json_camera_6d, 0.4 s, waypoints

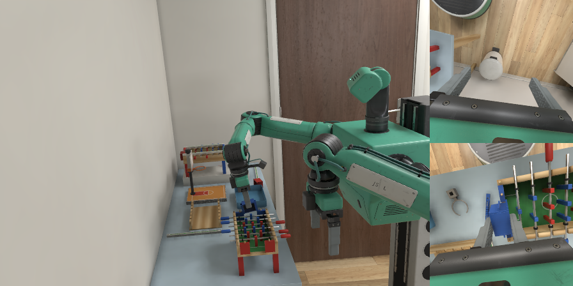R 127 229 1424, 26 93 28, 1 28 -96, 31. L 257 218 874, 9 95 28, 7 28 -96, 110. Base. Camera 1550, -9 -96 -28
{"right": {"position": [0.127, 0.229, 1.424], "rotation": [0.967, -0.249, -0.062, 0.011, 0.283, -0.959], "gripper": 0.031}, "left": {"position": [0.257, 0.218, 0.874], "rotation": [0.993, -0.110, 0.043, 0.072, 0.277, -0.958], "gripper": 0.110}, "base": [0.000, 0.000, 0.000]}

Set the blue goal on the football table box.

{"right": {"position": [0.129, 0.238, 1.426], "rotation": [0.987, -0.158, -0.035, 0.011, 0.282, -0.959], "gripper": 0.026}, "left": {"position": [0.257, 0.219, 0.874], "rotation": [0.993, -0.109, 0.043, 0.072, 0.276, -0.958], "gripper": 0.110}, "base": [0.000, 0.000, 0.000]}
